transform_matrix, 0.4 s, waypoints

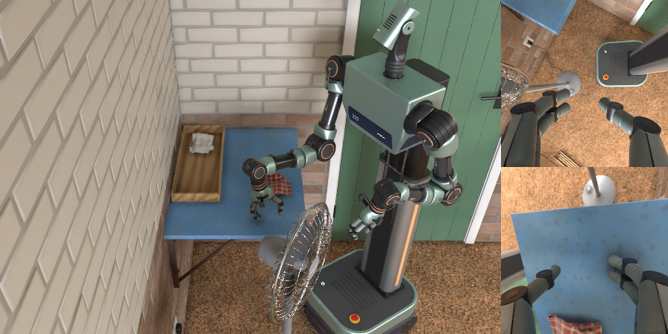R 449 -151 850, -20 15 -97, 83 -50 -25, 70, tips 0 -44 145, 12 43 146, -12 43 146. L 274 181 942, 10 -26 -96, -99 7 -12, 42, tips 0 30 146, 12 -29 146, -12 -29 147. Base. Camera 1309 1116 2322, -41 -66 -63, -85 53 -1
right matrix: 0.520 0.830 -0.201 0.449 0.854 -0.499 0.149 -0.151 0.024 -0.249 -0.968 0.850; gripper: 0.070; thumb: 0.000 -0.044 0.145; index: 0.012 0.043 0.146; middle: -0.012 0.043 0.146
left matrix: -0.098 -0.990 0.100 0.274 -0.964 0.070 -0.256 0.181 0.247 -0.121 -0.961 0.942; gripper: 0.042; thumb: 0.000 0.030 0.146; index: 0.012 -0.029 0.146; middle: -0.012 -0.029 0.147
base: 0.000 0.000 0.000

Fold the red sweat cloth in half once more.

right matrix: 0.682 0.705 -0.197 0.445 0.731 -0.668 0.138 -0.155 -0.034 -0.238 -0.971 0.848
left matrix: -0.098 -0.990 0.100 0.274 -0.964 0.070 -0.256 0.181 0.246 -0.122 -0.962 0.942; thumb: 0.000 0.030 0.145
